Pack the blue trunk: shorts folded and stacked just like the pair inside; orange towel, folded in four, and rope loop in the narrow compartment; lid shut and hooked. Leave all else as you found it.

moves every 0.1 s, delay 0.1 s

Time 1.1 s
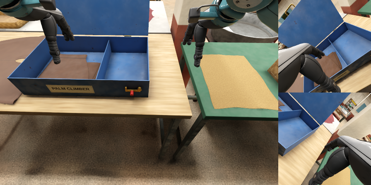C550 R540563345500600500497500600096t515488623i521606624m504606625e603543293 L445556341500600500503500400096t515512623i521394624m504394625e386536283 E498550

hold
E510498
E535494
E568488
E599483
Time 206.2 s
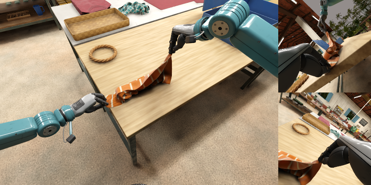C552 R533583367481597512467482593000t511549622i522546624m503550627e601560290 L462627335553571546446570453000t514458624i521452625m504455625e378574261 E500552

R502495500 L502483503496499503500
R502494500500499501500 L502479504495498503500
R503494499500499501500 L502478503495499503500
R503493499500499502500 L501477502495500503500
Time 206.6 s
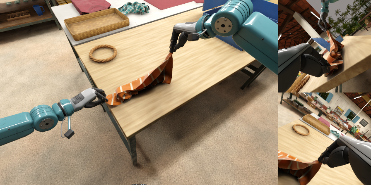C552 R533581367479597511466482592000t511549622i522546624m503550627e602559290 L463621336549576543445565448000t514458624i521452625m504455625e376574258 E500552

R503493499500499502500 L500477503495499503500e509523485
R502494500500499502500 L499478504494498503500e510521489
R503494500501499502500 L497479505494497503500e506510498
R504494499501499502500 L496478506495497502500
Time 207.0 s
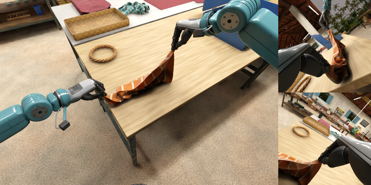C552 R534578366477597511465481592000t511549622i522546624m503550627e603558289 L463611337545581537442558443000t514458624i521452625m504455625e379582253 E500552

R504495499500499502500 L496478506495496501500
R504494499500499502500 L495478506494497501500
R504494499501499502500 L495479506494497501500
R505495498501498502500 L494479507495497501500
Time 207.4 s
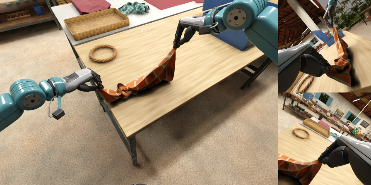C552 R536576366474596511464479591000t511549622i522546624m503550627e605558288 L461602339542585532444552435000t514458624i521452625m504455625e379581255 E500552

R505495498500498502500e506496496 L494479507494497501500
R505495498500499502500 L494479508494497501500
R504494498501499502500 L493479508494497501500
R504494498501499503500 L494480507495497501500
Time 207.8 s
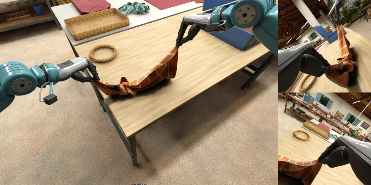C552 R538574365471595512463477590000t511549622i522546624m503550627e607557286 L458594342539588526446545429000t514458624i521452625m504455625e379577260 E500552

R504494498501499503500 L494480507495497500500
R504495498501498502500 L494480507495496499500
R504495498501498502500 L493479507496496499500
R504495497500499503500 L493479506496496499500
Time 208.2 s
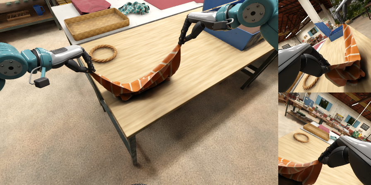C552 R539571364467594513462475589000t511549622i522546624m503550627e609557285 L456585345538590522449539423000t514458624i521452625m504455625e379574265 E500552

R504494497500499503500 L493480506496496498500
R504494497501498502500 L493480506496496498500
R504495497501498502500 L493480507496496498500
R504495497501499502500 L493480506496495498500
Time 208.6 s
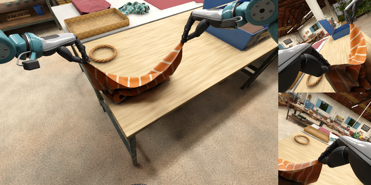C552 R541569363464592513461472588000t511549622i522546624m503550627e611556283 L453577347539590518455536418000t514458624i521452625m504455625e379571268 E500552

R504495497501499502500 L493481506497496499500
R503495497501499502500 L493483506497496499500
R502496498501499502500 L495486505497497499500
R502497498 L496490503498498499500
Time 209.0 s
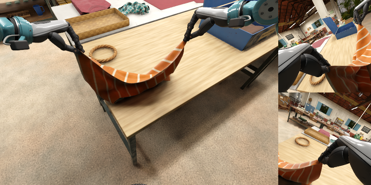C552 R542567362461591514460470587000t511549622i522546624m503550627e612556281 L450569350539590516461533414000t514458624i521452625m504455625e380567272 E500552

R501499498500499501500 L497493502
L499497501499499500500
R500500500
L500500500
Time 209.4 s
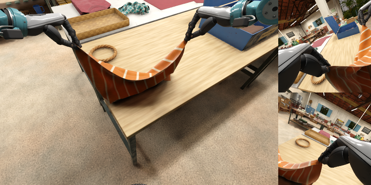C552 R542566361459590514460469586000t511549622i522546624m503551627e613557280 L449566351540590515463531413000t514457624i521452625m504455625e381566273 E500552

hold
hold
hold
hold
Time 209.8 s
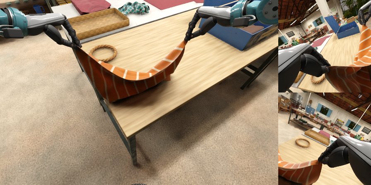C552 R543566361459590514460469586000t511549622i522546624m503551627e613557280 L449566350540591515463531412000t514457624i521452625m504455625e381566273 E500552

hold
hold
R501499499 L500499500
R503497498500501500500 L499498501
R505495496 L499495502
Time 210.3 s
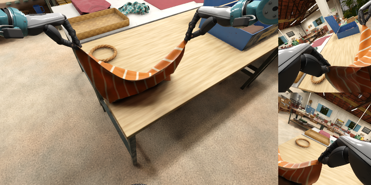C552 R543566361459590514460469586000t511549622i522546624m503551627e613556280 L449566350540591515463531412000t514457624i521452625m504455625e381566273 E500552

R506493495 L499493502
R508492494500501500500 L499492502
R509491493 L498492502
R509491492500501500500 L498491502
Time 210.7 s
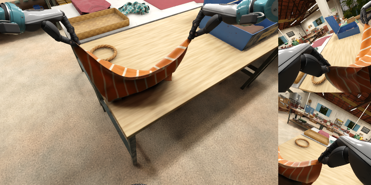C552 R545563359460590514461469587000t511549622i522546624m503551627e615555278 L448563351540591515463531412000t514457624i521452625m504455625e381565275 E500552

R509491492 L499491503
R509491492500501500500 L499490503
R509491493 L498491503500501500500
R508492493499501500500 L498492502
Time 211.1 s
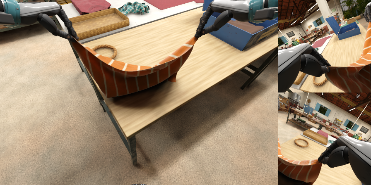C552 R549559356460590515462469587000t511549622i522546624m503551627e618553275 L448559352540591515463531412000t514457624i521452625m504455625e382563276 E500552

R507493494 L498493502
R505494496500501500500 L499495502
R504496497 L499496501
hold
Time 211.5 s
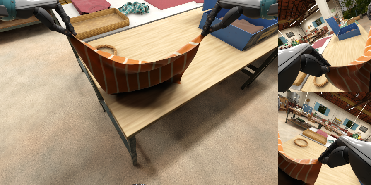C552 R552556353460590515463469588000t511549622i522546624m503551627e620552273 L447556353540591514462531413000t514457624i521452625m504455625e382562278 E500552

hold
R500500500
hold
hold
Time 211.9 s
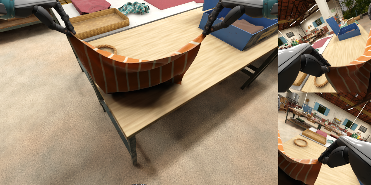C552 R552556353460590515463469588000t511549622i522546624m503551627e620552273 L447556353540591514462531413000t514457624i521452625m504455625e382561278 E500552

hold
R500498500 L500498500
R500492499e498497500 L500493499e502495499
R500484499e495493500 L500485499e504489499
R500478499501500500500e494488500 L500477499501500500500e505482498
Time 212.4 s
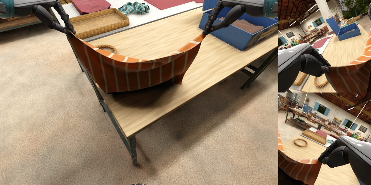C552 R552555353460590515463469588000t511549622i522546624m503551627e620552273 L447555353540591514462531413000t514457624i521452625m504455625e383561278 E500552

R500474499e493485501 L500473499e505479500
R500474500e493484501 L500474500e505479500
R500478500e494484501 L500478500e505480499
R500481500e495484499 L500480500e504480498
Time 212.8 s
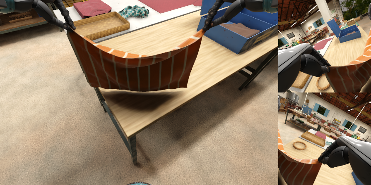C552 R552553356460590516463468587000t511549622i522546624m503551627e617555277 L447553357540590515462531413000t514457624i521452625m504455625e385562282 E500552

R500481500e495483499 L500480500e504480498
R500479500e494482500 L500479500e504480498
R500479501e494482500 L500480501e504479498
R500479501e494482500 L500480501e504479498
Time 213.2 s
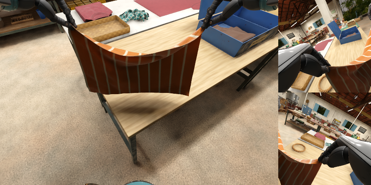C552 R552554359460590516463468588000t511549622i522546624m503551627e615557280 L447554360540590515462531413000t514457624i521452625m504455625e387562284 E500552

R500480500e494483500 L500480501e504479499
R500483500e494485500 L500482501e504482498
R500488501e494488499 L500489500e504486497
R500496501499500500500e495496500 L500496500e503494498
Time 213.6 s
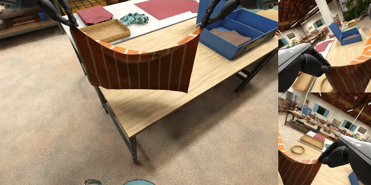C552 R553554362460590516463468588000t511549622i522546624m503551627e613559282 L447554363540590515462531413000t514457624i521452625m504455625e388563286 E500552

hold
L500501501499499500500
hold
L500498500500500500500
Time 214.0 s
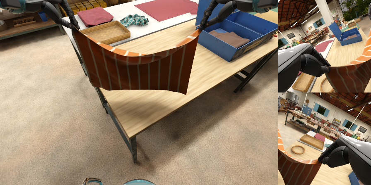C552 R553557363460590515463469588000t511549622i522546624m503551627e611561283 L447557364540591515462531413000t514457624i521452625m504455625e389564286 E500552

hold
hold
L500500500
hold
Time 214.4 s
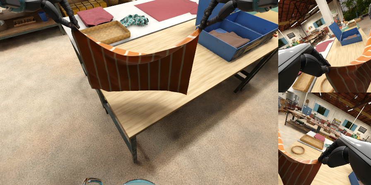C552 R552556363460590515463469588000t511549622i522546624m503551627e611561283 L447556364540591515462531413000t514457624i521452625m504455625e389564286 E500552

hold
hold
hold
hold
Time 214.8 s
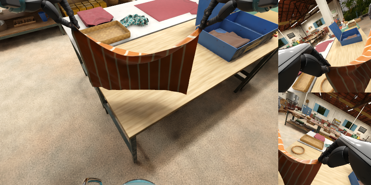C552 R553556363460590515463469588000t511549622i522546624m503551627e611561283 L447556364540591515462531413000t514457624i521452625m504455625e389564286 E500552

hold
hold
hold
hold
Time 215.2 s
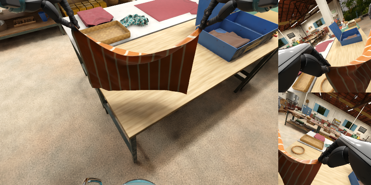C552 R553556363460590515463469588000t511549622i522546624m503551627e611561283 L447556364540591515462531413000t514457624i521452625m504455625e389564286 E500552

hold
hold
hold
hold
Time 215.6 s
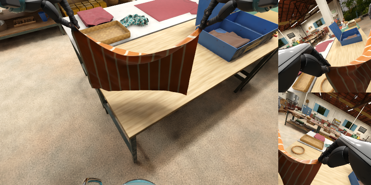C552 R553556363460590515463469588000t511549622i522546624m503551627e611561283 L447556364540591515462531413000t514457624i521452625m504455625e389564286 E500552

hold
hold
hold
hold
R503500500 L497500500
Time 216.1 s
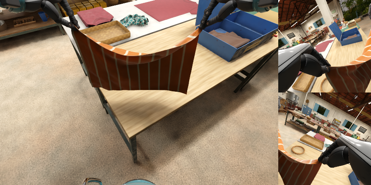C552 R553556363460590515463469588000t511549622i522546624m503551627e611561283 L447556364540591515462531413000t514457624i521452625m504455625e389564286 E500552

R506500500 L494500500
R508500500 L492500500
R508500500 L492500500
R508500500 L492500500
